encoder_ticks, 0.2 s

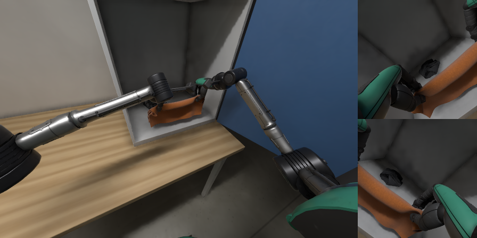R joints 45 42 -14 99 50 -69 4, 631 -280 982, 27 9 -96, 92 26 29, 5, tips 16 33 124, 22 54 126, 5 54 127, -13 49 122, -27 49 109. L joints 88 9 -78 87 27 -87 75, 600 -82 980, 28 1 -96, -96 -3 -28, 5, tips 17 -31 125, 22 -52 126, 4 -50 127, -13 -47 122, -27 -49 109. Torso joints 221. Base. Head -17 31. Camera 153 -27 1281, 73 -25 -64, -29 -95 4
2566,2529,1890,3175,2615,1261,2091,5,16,33,124,22,54,126,5,54,127,-13,49,122,-27,49,109,3053,2147,1158,3043,2360,1058,2905,5,17,-31,125,22,-52,126,4,-50,127,-13,-47,122,-27,-49,109,221,0,0,2048,1852,2406

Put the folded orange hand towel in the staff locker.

2629,2461,1849,3051,2578,1348,2039,0,19,65,111,20,37,118,5,43,121,-13,48,121,-28,50,109,3058,2135,1133,2937,2318,1169,2897,0,19,-64,111,19,-32,117,4,-41,121,-13,-47,122,-27,-49,109,222,0,0,2048,1852,2407
